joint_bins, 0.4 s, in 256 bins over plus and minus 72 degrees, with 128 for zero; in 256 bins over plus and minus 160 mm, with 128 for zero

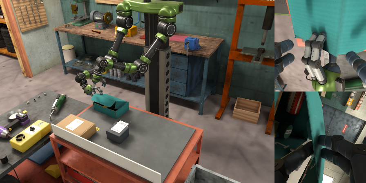R joints 7 28 62 44 -88 -125, 617 -77 964, -23 96 -19, -47 7 88, 2, tips 0 -14 145, 12 4 142, -12 5 143. L joints -25 37 80 -2 -86 -155, 630 -73 1030, -20 -18 -96, 98 -8 -19, 80, tips 0 49 146, 12 -48 146, -12 -48 146. Torso joints 674. Base. Camera 1722 1178 1968, -67 -53 -52, -60 80 -4

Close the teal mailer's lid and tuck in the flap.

128 128 128 128 128 128 0 128 128 128 128 128 128 128 128 128 129 142 112 103 109 169 139 128 125 128 128 130 128 128 130 128 128 128 128 128
